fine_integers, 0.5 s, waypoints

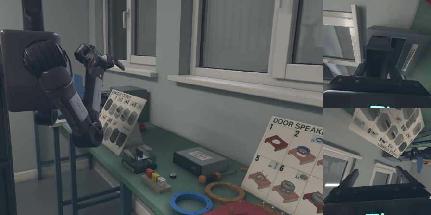R 379 148 399, 69 60 -40, -72 61 -34, 110. L 480 656 182, 94 34 8, 8 2 -100, 58. Base. Camera 17 -1122 498, 44 88 -20, 90 -44 2
37947,14763,39914,-10339,16956,2137,11000,48003,65570,18176,-12932,8980,-9836,5753,0,0,0

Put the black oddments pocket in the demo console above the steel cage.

37929,14680,39934,-10335,16953,2139,11000,49208,65619,18192,-12915,8968,-9831,4757,4,15,0
